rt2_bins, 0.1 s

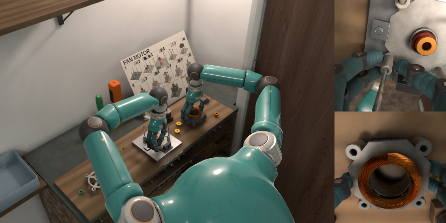R 544 -311 47, 0 0 -100, -18 98 0, 85, tips 0 -52 145, 12 51 147, -12 51 147. L 466 -61 58, -5 9 -99, 35 -93 -10, 16, tips 0 16 145, 12 -17 146, -12 -16 146. Base. Camera -371 440 1046, 64 -42 -64, -56 -83 -1

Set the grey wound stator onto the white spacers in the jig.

0 128 130 136 128 128 128 113 128 128 128 128 128 128 128 128 128 128 128 131 128 128 128 223 128 128 128 128 128 128 128 128 128 128 128 128
